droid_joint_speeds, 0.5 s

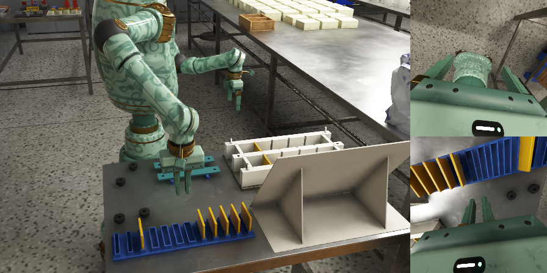R joints 78 125 -115 87 -92 61 28, 41 -700 913, 0 -1 -100, -100 0 0, 15. L joints 28 -6 -38 87 63 -139 93, 411 13 836, 0 0 -100, 0 -100 0, 110. Torso joints 377. Base. Camera -110 -1563 1545, 21 86 -47, 97 -24 1

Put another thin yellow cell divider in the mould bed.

[0.32, 0.03, -0.32, -0.83, 0.32, 0.22, -1.00, 0.87, 0.00, 0.00, 0.00, 0.00, 0.00, 0.00, 0.00, 0.00, 0.000, 0.000, 0.000, 0.000]
